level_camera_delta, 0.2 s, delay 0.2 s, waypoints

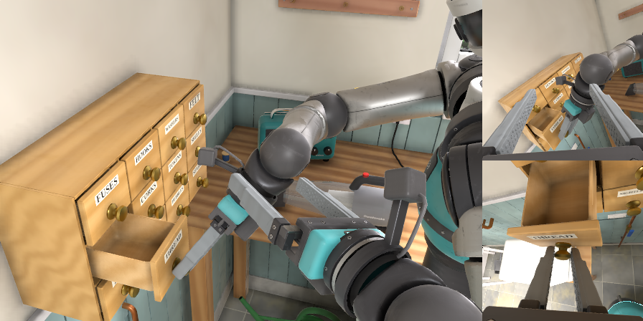R -78 476 477, -62 77 -17, 28 41 87, 23. L 39 277 401, -43 7 90, 86 31 39, 80. Camera 782, 1 52 85, 100 -1 0

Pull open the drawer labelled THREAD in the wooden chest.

R500500499500500499517 L500500500
